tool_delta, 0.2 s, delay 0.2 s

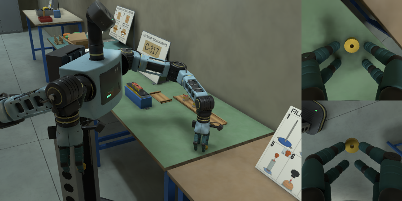R -211 520 692, 0 100 0, 18 0 -98, 21, tips 18 -18 131, 19 19 131, -19 13 130, -19 -13 130. L 238 810 1228, 0 100 0, -36 0 -93, 39, tips 19 28 131, 19 -27 131, -19 -28 131, -19 28 131. Base. Camera 826, 0 42 91, 100 0 0

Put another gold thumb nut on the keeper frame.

R500500500500500500485t500503499i498493499m500499500r500501499 L500500500500500500474t500490499i500514497m500514497r500486497 B500500500
